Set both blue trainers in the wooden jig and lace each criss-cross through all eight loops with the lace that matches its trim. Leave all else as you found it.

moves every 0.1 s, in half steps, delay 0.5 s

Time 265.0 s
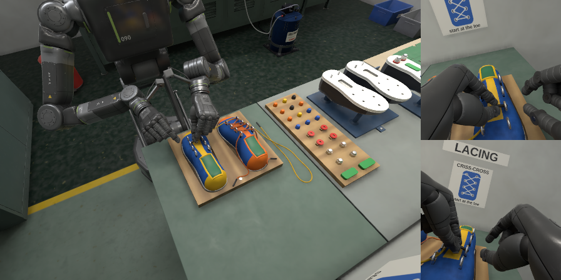C552 R470627348567557453513428432003t515534625i515560626m507543574r490540566l478539560e357635383 L484631351472581448446532578000t514461625i516446626m507456566r490458558l479459552e504645458

hold
hold
R502498501505498503500 L499498502498502504500
R504498497513496504500 L499498502495504506500
R507500495524494505500e503476475 L501500503494504508500
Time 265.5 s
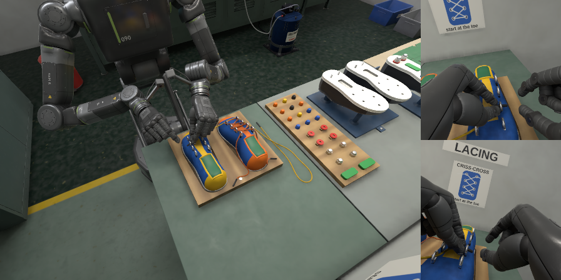C552 R470627348567557453513428432003t515534625i515560626m507543574r490540566l478539560e357635383 L483631350468578447446531578000t514461625i516446626m507456566r490458558l479459552e503645459

R509502495532492507500 L501498503495502506500
R512502495536490509500 L501498503497502505500
R512502495536488509500
R510502494536488509500
R510504494536488509500
R512504495536490509500
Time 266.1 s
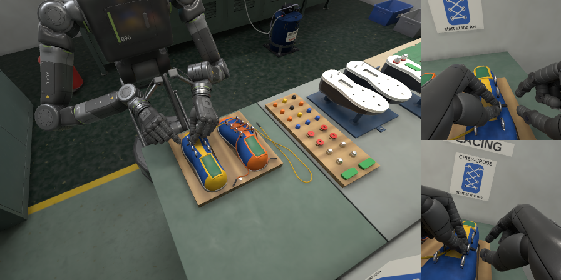C552 R471628348566566464518440422003t515534625i515560626m507543574r490540566l478539560e358631379 L483631350463575445446531578000t514461625i516446626m507456566r490458558l479459552e504646461

R512506495533490510500e511466472
R513506495523492507500e512474479
R513506497512496503500e512486490
R511504501504498500500
R508502502
